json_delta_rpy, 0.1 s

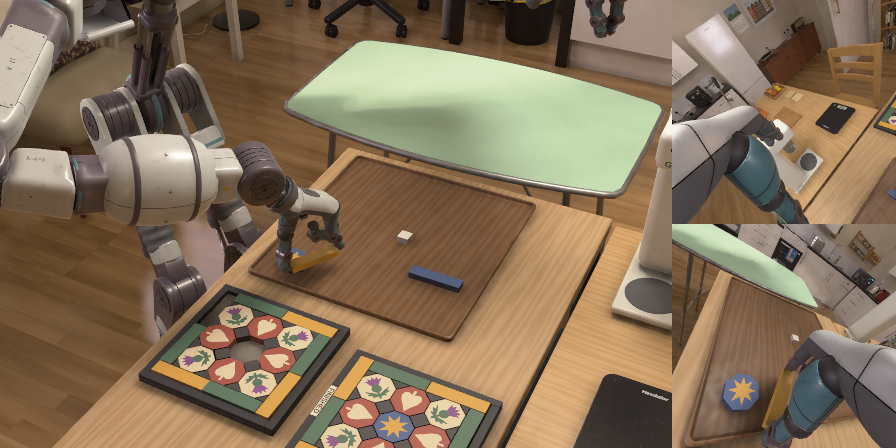R 517 -47 65, 2 -1 -100, 12 99 -1, 66, tips 21 0 154, 22 117 156, 9 55 79. L 740 326 499, 0 0 -100, -100 0 0, 119, tips 22 14 152, 30 -130 154, 6 -130 154. Camera 1594 -889 1135, -62 52 -59, 65 76 -1

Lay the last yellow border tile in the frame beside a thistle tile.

{"right": {"position": {"x": -3.6, "y": -22.8, "z": -0.3}, "rotation": {"roll": -0.3, "pitch": 0.0, "yaw": 3.1}, "grip": 0.43}}
